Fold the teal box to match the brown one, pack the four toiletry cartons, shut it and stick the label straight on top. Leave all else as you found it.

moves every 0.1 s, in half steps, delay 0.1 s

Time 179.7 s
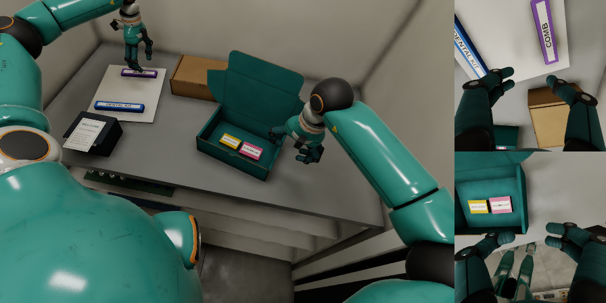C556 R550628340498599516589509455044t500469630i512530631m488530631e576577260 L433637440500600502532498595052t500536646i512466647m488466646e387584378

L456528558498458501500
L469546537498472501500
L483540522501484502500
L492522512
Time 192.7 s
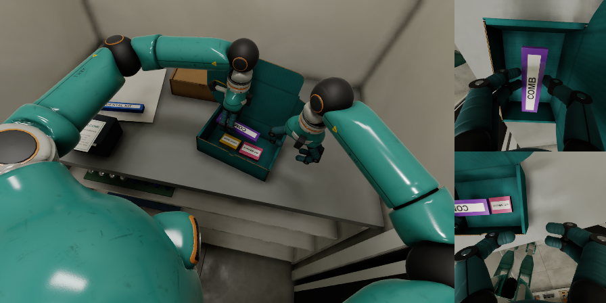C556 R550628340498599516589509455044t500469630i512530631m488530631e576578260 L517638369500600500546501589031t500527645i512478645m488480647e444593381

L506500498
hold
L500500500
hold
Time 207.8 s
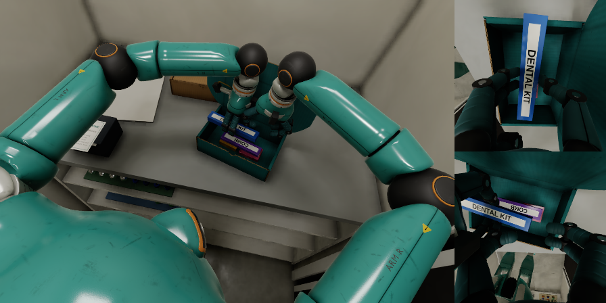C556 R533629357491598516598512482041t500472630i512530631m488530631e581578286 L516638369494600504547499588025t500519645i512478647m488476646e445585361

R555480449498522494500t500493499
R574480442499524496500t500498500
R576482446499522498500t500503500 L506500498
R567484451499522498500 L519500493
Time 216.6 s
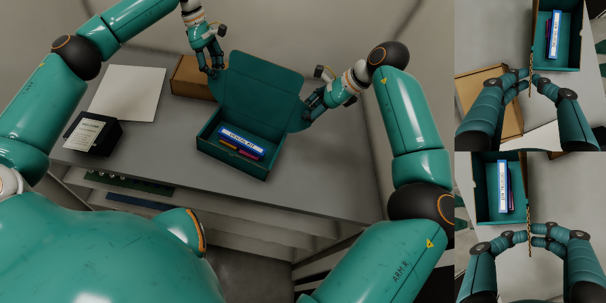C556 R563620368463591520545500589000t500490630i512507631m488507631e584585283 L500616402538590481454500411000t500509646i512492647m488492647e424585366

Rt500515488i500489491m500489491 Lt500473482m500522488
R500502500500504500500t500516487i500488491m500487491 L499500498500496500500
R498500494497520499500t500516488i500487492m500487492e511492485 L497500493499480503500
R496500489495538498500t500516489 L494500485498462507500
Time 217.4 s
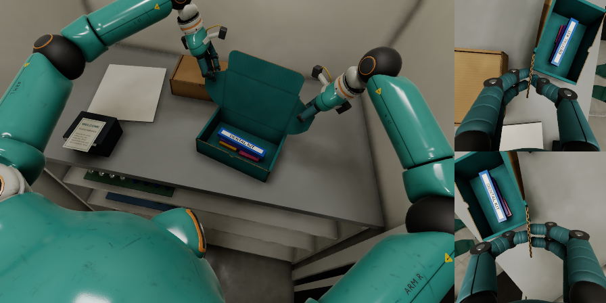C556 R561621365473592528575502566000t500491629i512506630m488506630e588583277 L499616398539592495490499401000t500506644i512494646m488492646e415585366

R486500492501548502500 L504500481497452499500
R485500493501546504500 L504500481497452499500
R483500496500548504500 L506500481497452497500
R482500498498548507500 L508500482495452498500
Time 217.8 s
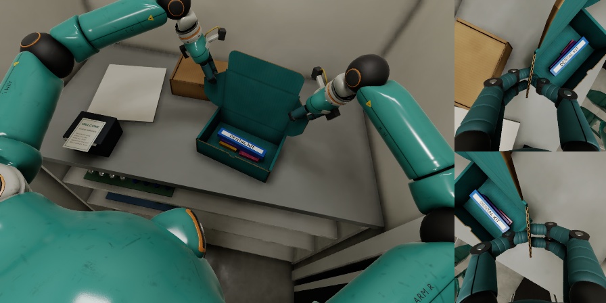C556 R559621363484592536594502535000t500491629i512506630m488506630e591582273 L499616395539592508526498404000t500506644i512494646m488492646e409584366

R480500499499546509500 L511500483493454498500
R479500502499548509500 L513500482490454497500
R478500504499548509500 L515502484492452495500
R478500504499546509500e490486512 L516502485492452495500
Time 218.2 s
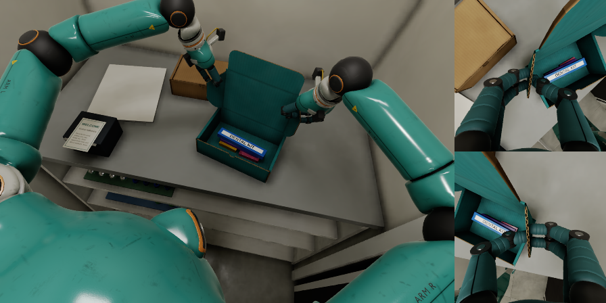C556 R556621363494592539600507499000t500491629i512506630m488506630e591580273 L500616391536592517558492419000t500506644i512494646m488492646e409583366

R479500506500546511500 L518502485492454495500
R478500509502546512500 L519502488493454494500
R478502510504544516500 L519502488490454491500
R478502510503542520500 L518502491487456488500
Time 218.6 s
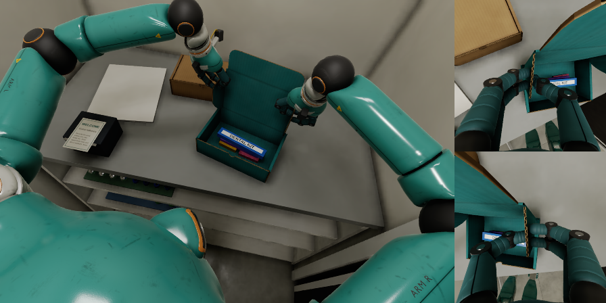C556 R552621364502592540592514464000t500491629i512507630m488507630e589578275 L503616389532591525583486446000t500507644i512493646m488492646e412582366

R482502513502540523500 L519502495484458485500
R483502513502534521500t500516487m500485491 L518502495484466487500
R491502505500504504500 L506502498497496497500
R501502497498472488500 L496502501510528509500
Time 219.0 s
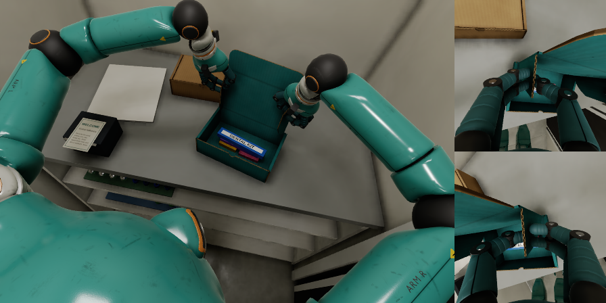C556 R550621365502591541577525441000t500490630i512507629m488507630e588578278 L506616388533591525592474471000t500507645i512493645m488493646e414583366

R506502493497456482500 L491502504513544512500
R509502495498452484500 L488502507511548513500m500522489
R511502496499450485500 L487502511510550509500
R514500497498448490500 L488502513507550506500
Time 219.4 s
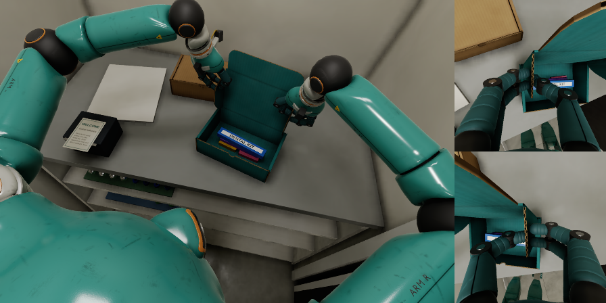C556 R552621364501592540594513467000t500491629i512507630m488507630e588578276 L503616389533591524580486442000t500507645i512493646m488494645e412582366

R515500499499448492500 L488502513507552506500
R515500501502452493500 L490500514506548504500
R509500501500470496500 L495500510503530503500
R503500501499488498500
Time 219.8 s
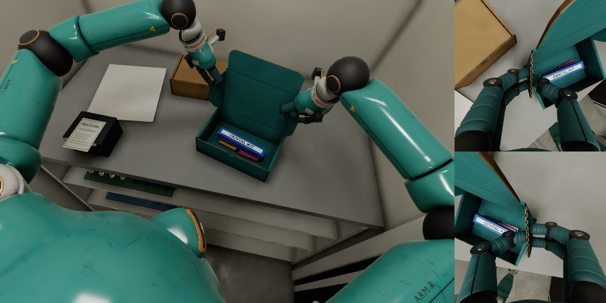C556 R556621363493592539600507501000t500491629i512506630m488506630e590579273 L500616392536592516556492418000t500507645i512493646m488494646e409583366

L500502500500502500500
hold
Lt500479488i500517492m500517492
L500498500t500493497i500506498m500506498
L499494498t500501500i500499500m500499500
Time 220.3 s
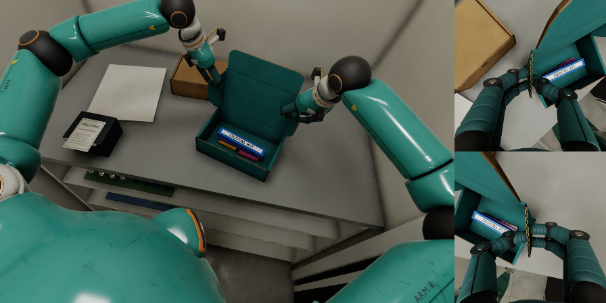C556 R556621363493592538600506504000t500491629i512506630m488506630e591579273 L500616392536592516554493416000t500507645i512493646m488493646e409583366

L497492499t500502500i500498500m500498500
L495486498t500503499i500497499m500497499
L482468498491492499500t500504499i500496499m500496499
L470452499482480498500t500512500i500488500m500487500
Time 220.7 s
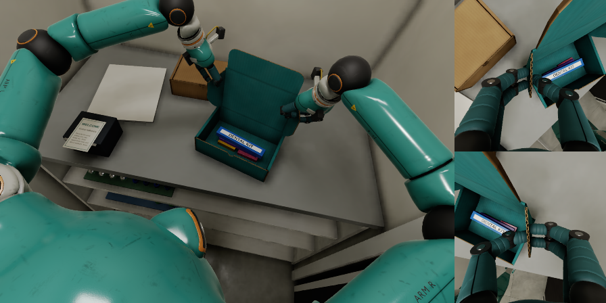C556 R556621363493592538600506504000t500491629i512506630m488506630e590579273 L500614391536592516554493416002t500510645i512490646m488491646e408582366

L467464504473468497500t500520501i500481501m500480501
L471488509464460496500t500518501i500482501m500482501
L475500514462458495500
L478504515464458495500
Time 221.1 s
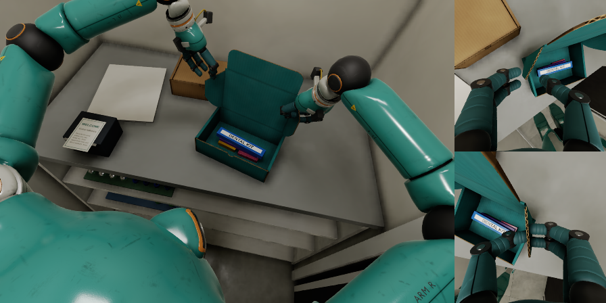C556 R556621363493592538600506504000t500491629i512506630m488506630e590579273 L493607392536593505571476434035t500527646i512474647m488474647e406579365

L480506514464458496500
L482506513464456496500
L483510513464456495500
L488514513464458495500
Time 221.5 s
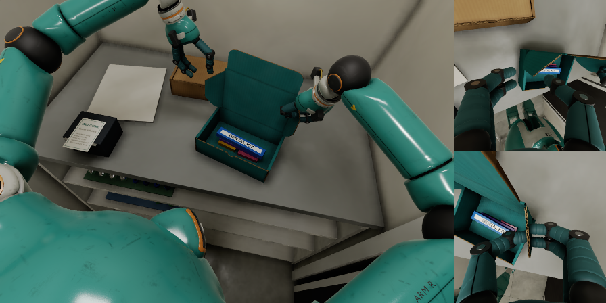C556 R556621363493592538600506504000t500491629i512506630m488506630e590579273 L489608394540591492586459470045t500532646i512469647m488469647e404581365

L492516514464458496500
L496520512463458497500
L500522511462458495500
L502526512464456495500
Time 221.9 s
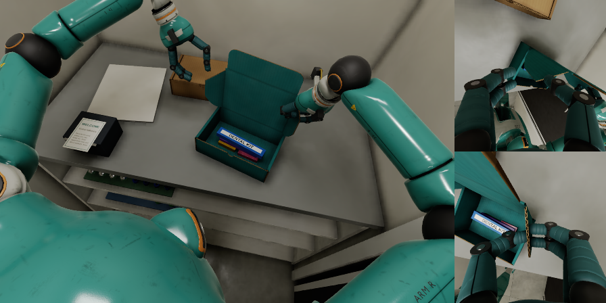C556 R556621363493592538600506504000t500491629i512506630m488506630e590579273 L487611397548585481588453511045t500532646i512469647m488469647e402585365

L504526511464458495500
L504526511464458495500
L504526511464458496500
L504524511464456496500
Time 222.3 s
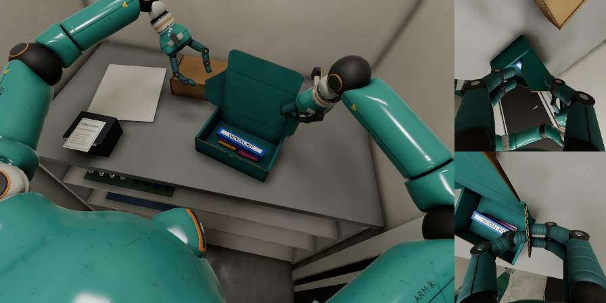C556 R556621363493592538600506504000t500491629i512506630m488506630e590579273 L488617399559577475575459552045t500532646i512469647m488469647e400591365

L504526511464456495500e477518496
L502526510462458495500
L502526510462458495500
L507524508466460496500
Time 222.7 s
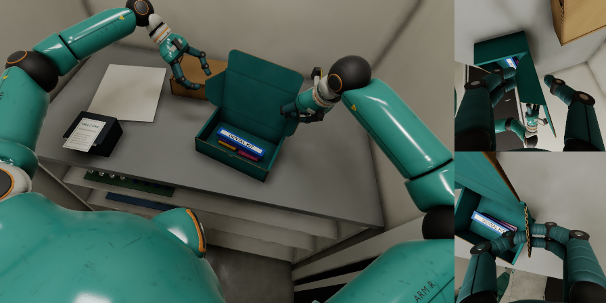C556 R556621363493592538600506504000t500491629i512506630m488506630e591580273 L489622402570567476551476582045t500532646i512469647m488469647e396595364

L523516493480474497500
L541504478
L549500473
L549500473
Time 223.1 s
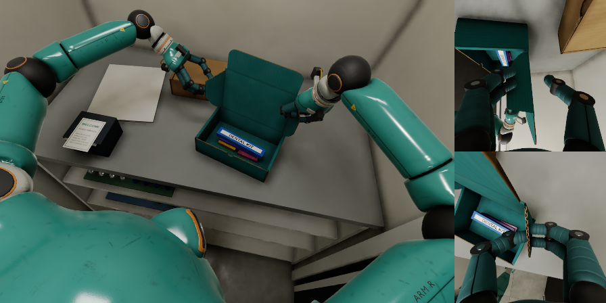C556 R556621363493592538600506504000t500491629i512506630m488506630e591580273 L494626401576562479534490594045t500532646i512469647m488469647e394598363

L543500473
L536498476m500499500
L525500482
L517500487
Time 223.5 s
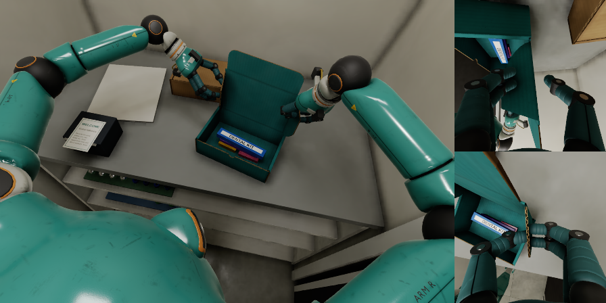C556 R556621363493592538600506504000t500491629i512506630m488506630e591580273 L503625395576562479534490594045t500532646i512469647m488470646e398598364

hold
Lm500499501
hold
hold
L508500486498494501500t500495500i500505500m500505500
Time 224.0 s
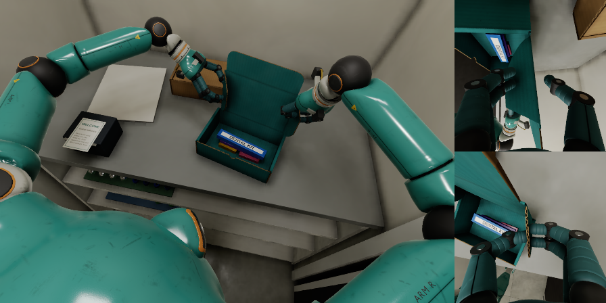C556 R556621363493592538600506504000t500491629i512506630m488506630e591580273 L505625394576562479534490593046t500532646i512469647m488468647e399598365

L514500475496490501500
L521500481t500495500i500505500m500506500
L524502491t500495500i500505500m500499500
L524502495t500495500i500505500
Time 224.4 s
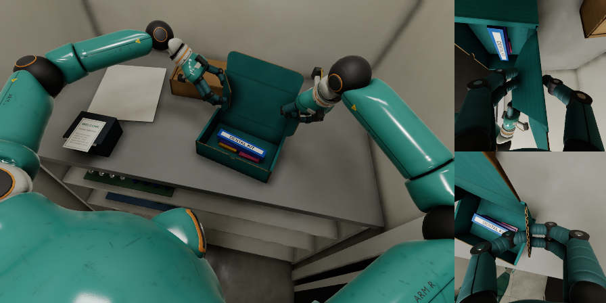C556 R556621363493592538600506504000t500491629i512506630m488506630e591580273 L508625390576562481530491595037t500527646i512473647m488472647e398598364

L519500499t500495500i500505500
L516500502t500495500i500505500
L515502501t500494500i500505500
L513502501t500495500i500505500
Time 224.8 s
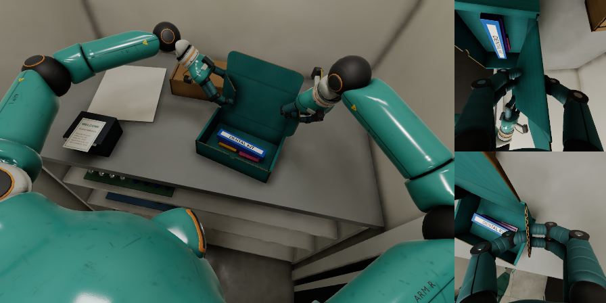C556 R556621363493592538600506504000t500491629i512506630m488506630e591580273 L512625390576562481530491595030t500522646i512479647m488470647e402598365

L511502502t500497500i500499500
L511502502t500492497i500506498m500507499
L510500503t500485493i500512496m500514497
L508500503t500479489i500518493m500519494
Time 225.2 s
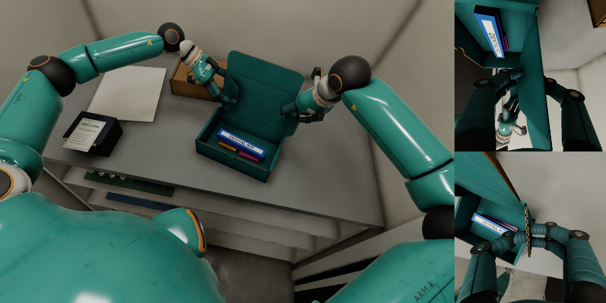C556 R556621363493592538600506504000t500491629i512506630m488506630e591580273 L515626390576562481530491595024t500517645i512481646m488471647e405598365

L507500502t500486493i500515494m500512496
Lt500495499i500511497m500504499
Lt500495499i500512496
L502500499t500492498i500513496m500504500
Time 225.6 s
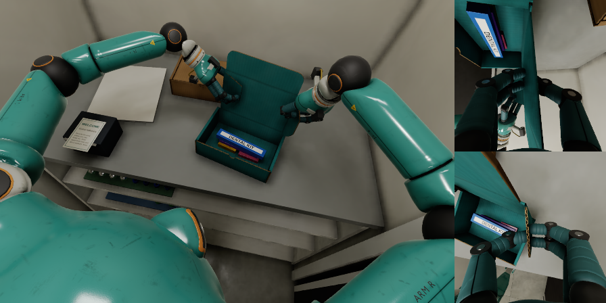C556 R556621363493592538600506504000t500491629i512506630m488506630e591580273 L516626391576562481530492595006t500508642i512486645m488484643e406598366

Lt500489496i500514495m500505499
L502500499t500487494i500516494m500507498
Rt500515489m500485490 Lt500486493i500517493m500508497
Rt500512492i500490494m500489493 Lt500484493i500519492m500510497
R500496500t500504497i500496498m500496498
R499494498t500499500i500501500m500501500 Li500519492
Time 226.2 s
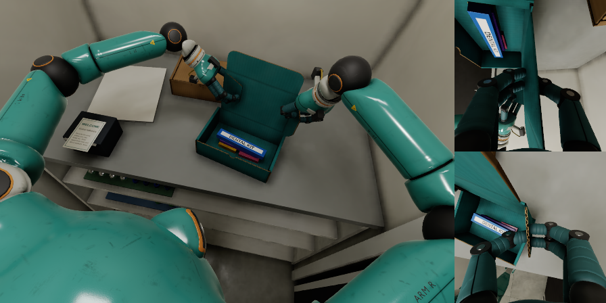C556 R556621363493592538600506504000t500491629i512506630m488506630e591580273 L516626391576562481530492595005t500508643i512487646m488485644e406598366

R499492496t500498500i500502500m500502500 Lt500484492i500520491m500511496
R502486495499500503500t500497500i500503500m500503500
R510466486495506508500t500496500i500504500m500504500 Lt500489495i500516493m500507497
R519452476491514516500t500488500i500513500m500513500 Lt500491496i500515494m500506498
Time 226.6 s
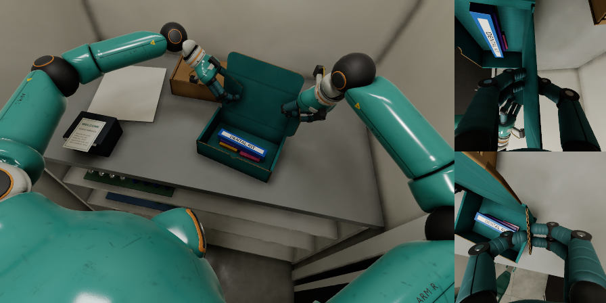C556 R556618362491592537600508503003t500488630i512509630m488509631e591579273 L516626391576562481530492595005t500508643i512487646m488485644e406598366

R525464476488528526500t500481500i500519500m500519500
R526488484484538532500t500483501i500519500m500519500
R525500488481542533500
R526502490481544533500 Lt500490496i500516494m500507497
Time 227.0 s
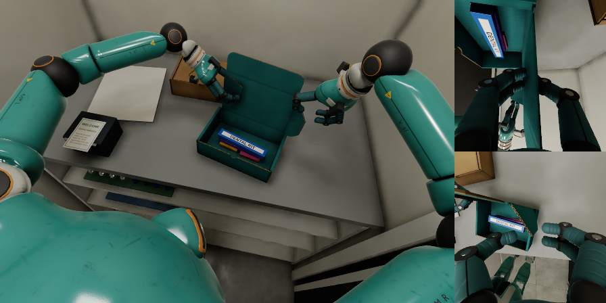C556 R561612357480593531594527479039t500471630i512527630m488527631e592577269 L516626391576562481530492595005t500508644i512487646m488485644e406598366

R525506493482544532500t500498500e503502492
R523508493482542532500
R519510495482542532500t500500499
R516514498480542531500 Lt500488495m500508497
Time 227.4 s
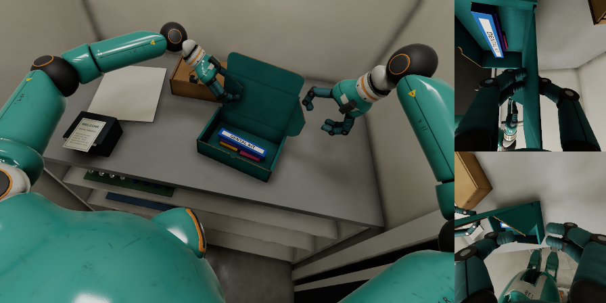C556 R566613356467591526572542445046t500467630i512531630m488531631e593578268 L516626391576562481530491595005t500509644i512488647m488485644e406598366

R514516503480544531500
R510520505482544532500
R507522508484542532500
R507522508482542532500
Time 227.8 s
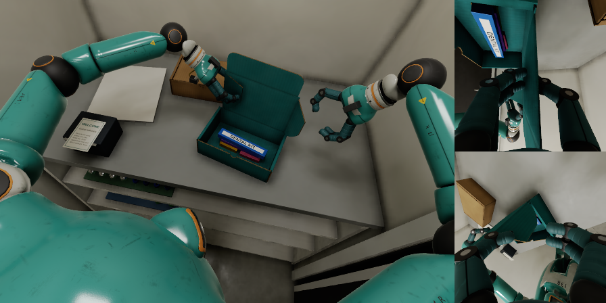C556 R568616356454585526538546420046t500468629i512531630m488531631e594581267 L516626391576562481530492595005t500508644i512488647m488485644e406598366

R505524509482542532500
R504524511482544532500
R504524509482542532500
R504524509482542532500 Lt500489495
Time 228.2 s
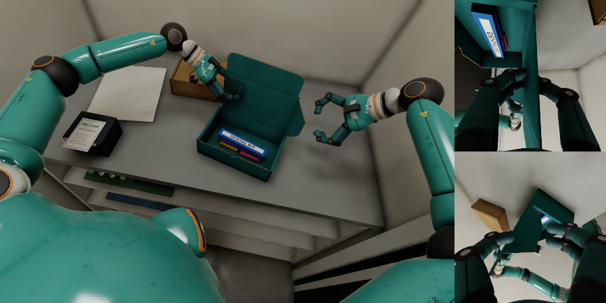C556 R569621359443576532499538407046t500468629i512531630m488531631e595586266 L516626391576562481530491595005t500508644i512488647m488485644e406598366

R505524509482544532500
R504524509482544532500
R504524509482542532500
R499522509485538529500
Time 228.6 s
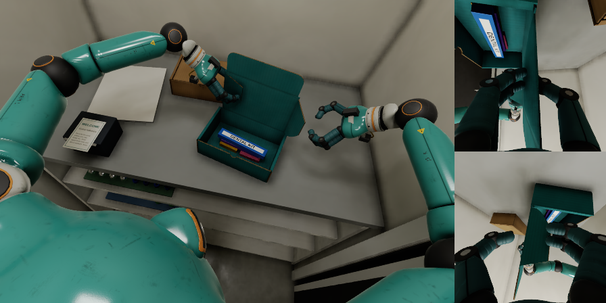C556 R569626361438566541460519410046t500468629i512531630m488531631e596591263 L516626391576562481530491595005t500508644i512488647m488485644e406598366

R480514514491524516500
R458504520e497494510
R449498524
R448500522500500500500 Lt500490496i500516493
